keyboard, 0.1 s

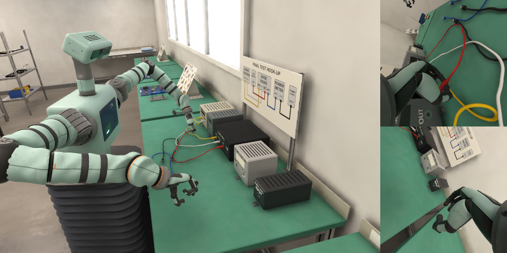R -38 502 574, 31 94 -11, 78 -18 60, 15, tips 14 20 90, 14 59 91, 5 36 62. L -27 654 1350, 23 97 5, -23 0 97, 3, tips 15 -27 91, 16 -48 91, 5 -38 52. Base. Camera 1553, -3 42 91, 100 7 0

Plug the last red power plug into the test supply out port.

L> d12 f3 w4 x3
